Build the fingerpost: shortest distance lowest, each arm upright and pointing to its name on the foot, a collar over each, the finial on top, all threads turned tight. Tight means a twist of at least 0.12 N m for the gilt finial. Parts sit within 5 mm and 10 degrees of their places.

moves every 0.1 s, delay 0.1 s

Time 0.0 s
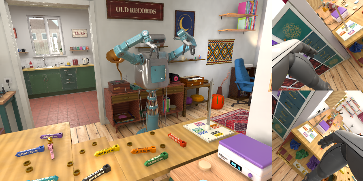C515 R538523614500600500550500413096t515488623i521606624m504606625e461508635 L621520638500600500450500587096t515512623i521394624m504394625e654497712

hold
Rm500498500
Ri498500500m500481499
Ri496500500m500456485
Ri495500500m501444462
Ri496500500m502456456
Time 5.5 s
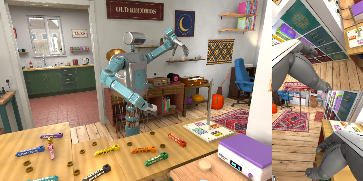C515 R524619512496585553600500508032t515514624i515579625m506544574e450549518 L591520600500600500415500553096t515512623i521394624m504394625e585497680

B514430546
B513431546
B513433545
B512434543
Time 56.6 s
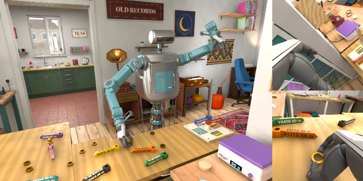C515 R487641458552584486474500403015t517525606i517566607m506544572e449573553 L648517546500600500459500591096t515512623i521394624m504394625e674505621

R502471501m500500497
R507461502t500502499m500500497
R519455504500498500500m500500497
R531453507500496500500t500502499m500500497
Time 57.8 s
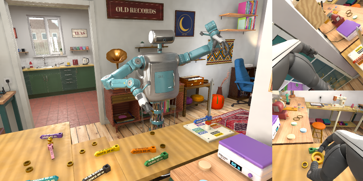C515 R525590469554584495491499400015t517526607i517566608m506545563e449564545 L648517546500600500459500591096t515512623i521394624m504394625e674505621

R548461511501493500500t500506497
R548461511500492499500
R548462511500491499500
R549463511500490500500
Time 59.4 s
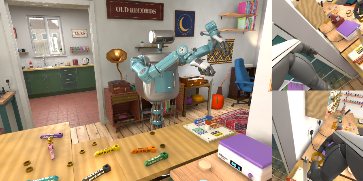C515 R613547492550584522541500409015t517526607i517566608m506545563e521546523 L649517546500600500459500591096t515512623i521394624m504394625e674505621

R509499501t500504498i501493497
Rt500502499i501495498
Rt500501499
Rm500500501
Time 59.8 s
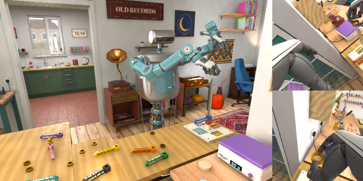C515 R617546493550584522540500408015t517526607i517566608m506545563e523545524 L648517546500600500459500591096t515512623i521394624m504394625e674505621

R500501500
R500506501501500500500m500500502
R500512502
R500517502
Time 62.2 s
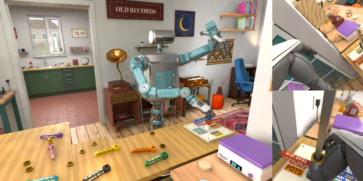C515 R617615494550584522540500408018t517524607i517568608m506545565e516578535 L648517546500600500459500591096t515512623i521394624m504394625e674505621

R500494500t499495500i499507500m500500501
R500490500t498494500i499509499m500499505
R500488500i499507499m500500506
R500492500m500500506
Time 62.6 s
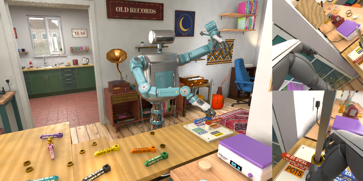C515 R617611494550584522540500408028t516518607i516576608m506544569e515577535 L648517546500600500459500591096t515512623i521394624m504394625e674505621

Rt500499500m500500505
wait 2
Ri500501502
Rt502496508i499507510
Rt502486515i498517516
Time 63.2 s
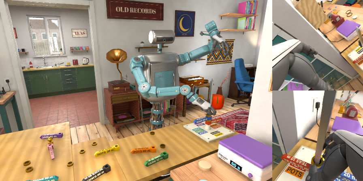C515 R617610494550584522540500408030t516516607i516578609m506544574e515577534 L648517546500600500459500591096t515512623i521394624m504394625e674505621

Rt498477516i499522514
Rt498477509i501517507
Rt499485502
Rt500492498i501505499
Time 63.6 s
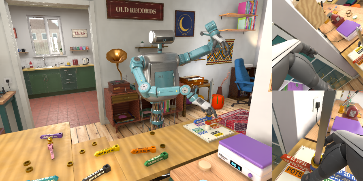C515 R617610494550584522540500408065t515493624i515602625m506544574e515577534 L648517546500600500459500591096t515512623i521394624m504394625e674505621

Rt500497499
hold
hold
hold
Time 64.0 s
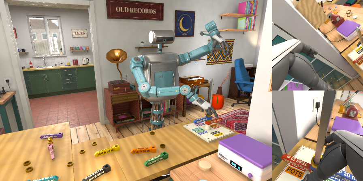C515 R617610494550584522540500408072t516488623i515605623m506544574e515577534 L648517546500600500459500591096t515512623i521394624m504394625e674505621

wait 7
R494496497t500509502i500489502
R486491495t500515502i500483502
R474485490500500501500t500516501i500483501
R463482487499500503500t500512500i500487500e469491490
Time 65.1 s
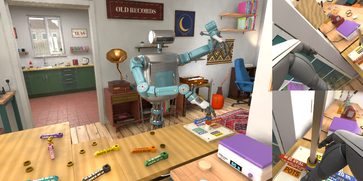C515 R611607491550584522540500408051t516501625i516590625m506544574e510576533 L648517546500600500459500591096t515512623i521394624m504394625e674505621

R452487486497500507500t499509499i499488500e463489490
R446494486496500510500t499511500i499494500
R443500486496499512500t500506500i500495500
R443505486495499514500t500505500i500497500
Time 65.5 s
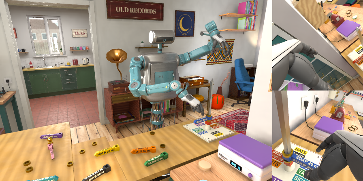C515 R589604484539591517540500408035t515512624i515580625m506544574e494572529 L648517546500600500459500591096t515512623i521394624m504394625e674505621

R443508487495499515500t500503500
R443508487495499515500t500503500
R443508487494499515500i500496500e469487502
R444509488494499516500i501500500
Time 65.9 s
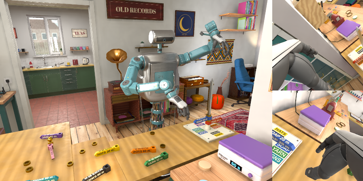C515 R563607477518598508541500409031t515515624i515577625m506544574e480568529 L648517546500600500459500591096t515512623i521394624m504394625e674505621

R444509487494500516500i500501500
R444509487494500515500i500502500
R443509487494499515500
R443509488494499515500
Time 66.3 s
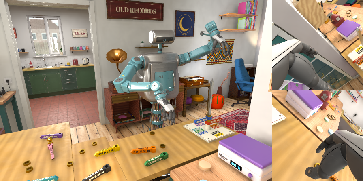C515 R539611470496600498542500409030t515516624i515578625m506544574e468564532 L648517546500600500459500591096t515512623i521394624m504394625e674505621

R444509488494500515500
R444510487494500515500
R444510487494499515500e480490509
R443510487494499515500
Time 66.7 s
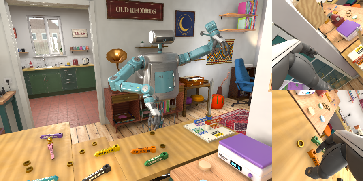C515 R514615463475596488543500410030t515516624i515578625m506544574e458561536 L648517546500600500459500591096t515512623i521394624m504394625e674505621

R443510487494500515500
R443511488494500515500
R443510488493499515500
R444510487493499515500
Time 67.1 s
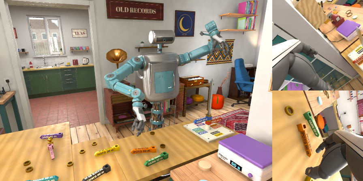C515 R489619456455587478544500410030t515516624i515578625m506544574e452559540 L648517546500600500459500591096t515512623i521394624m504394625e674505621

R449510489494499514500
R456509490495500512500
R468506493496500508500
R480504496498500505500
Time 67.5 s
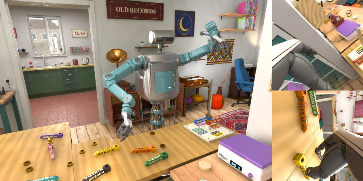C515 R470622451441576471544500410030t515516624i515578625m506544574e449559542 L648517546500600500459500591096t515512623i521394624m504394625e674505621

R490502498499500503500
hold
hold
hold
R502504498t500501500i500499500
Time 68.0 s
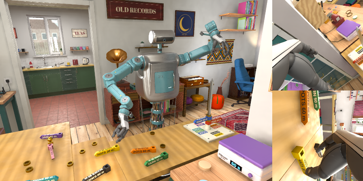C515 R467623450439574470544500410030t515516624i515578625m506544574e449559543 L648517546500600500459500591096t515512623i521394624m504394625e674505621

R503510496500500499500t500506499i500494499m500500499
R503518495t500502500i500498500m500500501e509507495
R503523495500499499500t500503500i500497500m500499500
R502522497t501508499i501493499m500500499
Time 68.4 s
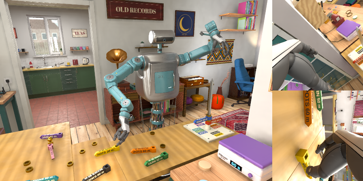C515 R468629448440575470545500411026t515519624i515575625m506544574e453562541 L648517546500600500459500591096t515512623i521394624m504394625e674505621

R500519500t500504500i500496500m499500500
R500512500t500504500i500496500m500500501
R500507500t499502501i499498501m500500501
R500504500t500503500i500497500
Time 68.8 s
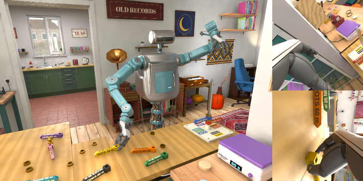C515 R468635448441575470545500411018t515524624i515570625m506543574e455565541 L648517546500600500459500591096t515512623i521394624m504394625e674505621

Rt500504500i500496500
Rt500505500i500495500
hold
Rt500501500i500498500
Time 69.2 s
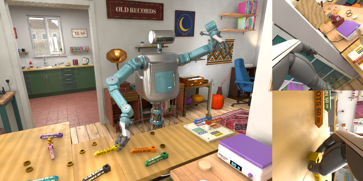C515 R468636448441575470545500411012t515528625i515566626m506543574e455566541 L648517546500600500459500591096t515512623i521394624m504394625e674505621

Rt500506498i501494498m500500499
R500498500t501513496i502487496m500500497
R500492500t502518494i503483494
R501483500m500500497
R503470501i502483495m500500497
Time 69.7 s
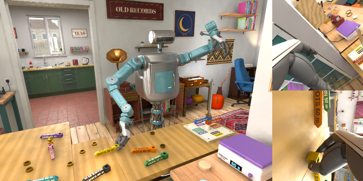C515 R468633448441575470545500411010t516529624i516565625m506543572e454564541 L648517546500600500459500591096t515512623i521394624m504394625e674505621

R507460503500499500500m500500497
R520455507499497501500m500500497
R534456511500495501500
R543458513500494501500m500500497
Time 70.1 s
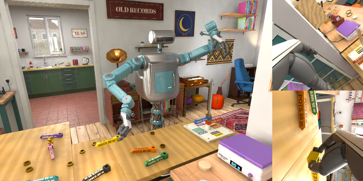C515 R475617450441574467548499412010t516530624i515565625m506544568e449557542 L648517546500600500459500591096t515512623i521394624m504394625e674505621

R547461515500494500500e502490494
R549465516500493500500e505492492
R550467516500492501500t501516495m500500497
R551468516500491501500
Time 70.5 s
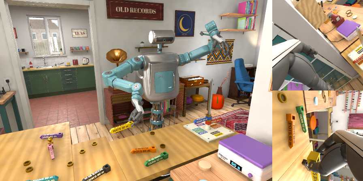C515 R494600458445574461557499418010t516530624i515565625m507544566e451554539 L648517546500600500459500591096t515512623i521394624m504394625e674505621

R552469516500490501500
R552470517500489500500m500501499
R553472517500488500500
R553473517499487501500e523497483
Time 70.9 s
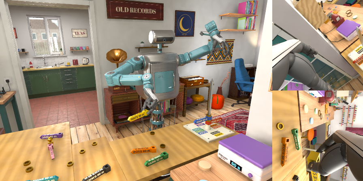C515 R517587465451573453569500427010t516530624i515565625m507544563e458554533 L648517546500600500459500591096t515512623i521394624m504394625e674505621

R554475517499486501500
R554475517500484501500
R553473515500483500500
R552471513499484500500
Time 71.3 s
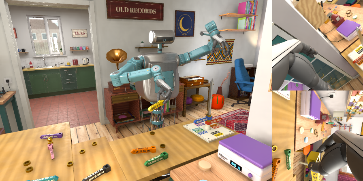C515 R540576473461572442583500444010t516530624i515565625m507544563e470552527 L648517546500600500459500591096t515512623i521394624m504394625e674505621

R552470512499484500500
R551468510500483500500
R550466508500483500500e532482487
R550466508499483500500
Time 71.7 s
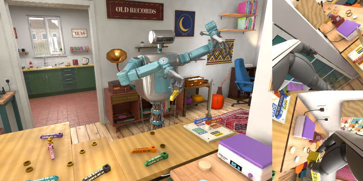C515 R562562479476572434594500466010t516530624i515565625m507544563e484547521 L648517546500600500459500591096t515512623i521394624m504394625e674505621

R551468509499482500500
R552471510499481500500
R552474511499479500500
R553479514499477500500
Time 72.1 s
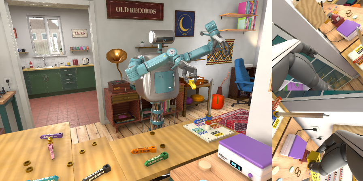C515 R585549484494571429600501493010t516530624i515565625m507545563e500540519 L648517546500600500459500591096t515512623i521394624m504394625e674505621

R554484516499475499500
R551488515499476499500
R544492514499478499500
R531495510499484499500
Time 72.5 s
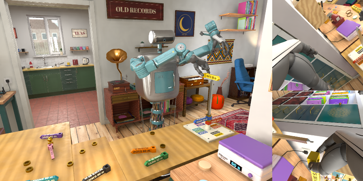C515 R608543491519570431596500527010t516530624i515565625m507545563e513537520 L648517546500600500459500591096t515512623i521394624m504394625e674505621

R519497506499490500500
R509499503500495500500
hold
hold
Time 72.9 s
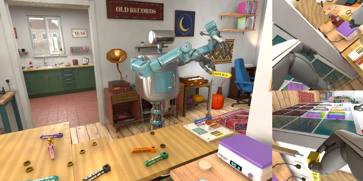C515 R615542494529570434592500540010t516530624i515565625m507545563e517537521 L648517546500600500459500591096t515512623i521394624m504394625e674505621

Rt500516495i503482494
hold
hold
R499503500500498499500
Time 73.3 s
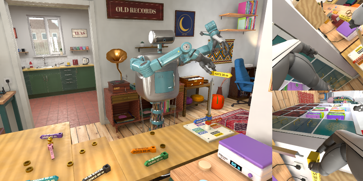C515 R615542494529569434592500540010t515530624i515565625m507545563e517537521 L648517546500600500459500591096t515512623i521394624m504394625e674505621

R498508499501497498500
R498514499501497498500
R499519499
R500519500
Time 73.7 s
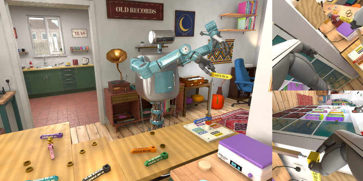C515 R615546494533569436590498543010t515530624i515565625m507545563e514542521 L648517546500600500459500591096t515512623i521394624m504394625e674505621

R501518501e495507500
R500519500
R499522499
R500531500
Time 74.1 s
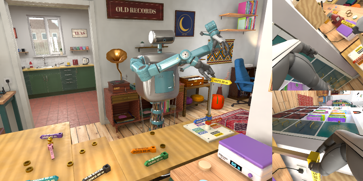C515 R615554494533569436590498543010t515530624i515565625m507545563e512546521 L648517546500600500459500591096t515512623i521394624m504394625e674505621

R500540500
R500547500
R500550499
R500551499
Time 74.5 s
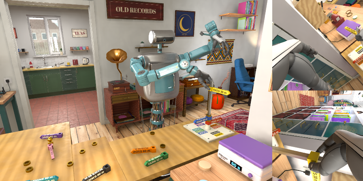C515 R615572494533570436590498543010t515530624i515565625m507545563e510556523 L648517546500600500459500591096t515512623i521394624m504394625e674505621

R500552499
R500551499
R500548500
R500542499
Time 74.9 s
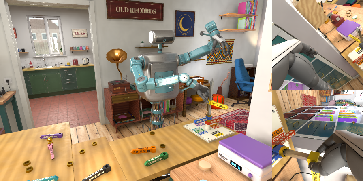C515 R615594494533570436590498543010t515530624i515565625m507545563e509567527 L648517546500600500459500591096t515512623i521394624m504394625e674505621

R500534499t501512497i503486496
R500524500t500504499i501495499
R500515500t500499500i500501500
R500507499t500499500i499501500
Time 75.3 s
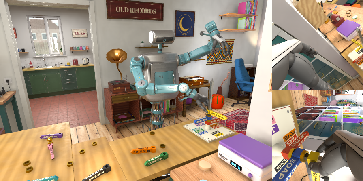C515 R615607494533569436590498543011t515529624i516565625m507545563e509572529 L648517546500600500459500591096t515512623i521394624m504394625e674505621

Rt500498500i500502500
Rt500498500i500502500
Rt500497500i500503500
hold
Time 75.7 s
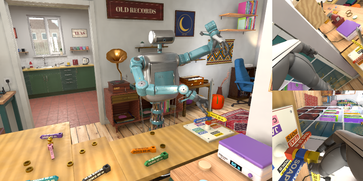C515 R615608494533569436590498543015t515527624i515568625m507545563e509572529 L648517546500600500459500591096t515512623i521394624m504394625e674505621

Rt500495501i500506501m500500501
Rt499484503i499517502m500499503
Rt500472501i500527500m500500506
Rt501470499i501529498m500501507
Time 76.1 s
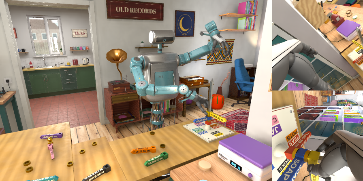C515 R615608494533569436590498543031t514516626i514580627m507544565e509572529 L648517546500600500459500591096t515512623i521394624m504394625e674505621

Rt501476496i501521496m500501507
Rm500500506
Rt500494498i500504499m500499504
hold
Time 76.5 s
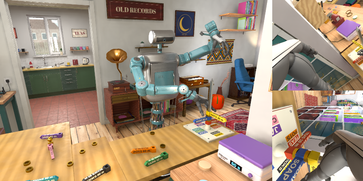C515 R615608494533569436590498543071t515489623i515605624m507544573e509572529 L648517546500600500459500591096t515512623i521394624m504394625e674505621

hold
hold
hold
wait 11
R498496507t500504501i500499500
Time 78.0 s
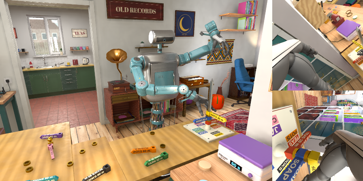C515 R615608494533569436590498543072t515488623i515606624m507544574e509572529 L648517546500600500459500591096t515512623i521394624m504394625e674505621

R494490515t500512502i500494502
R488485523501501501500t500516501i500489502
R481484527503504501500t500515496i500485500
R469489522509509503500t500512491i500488497
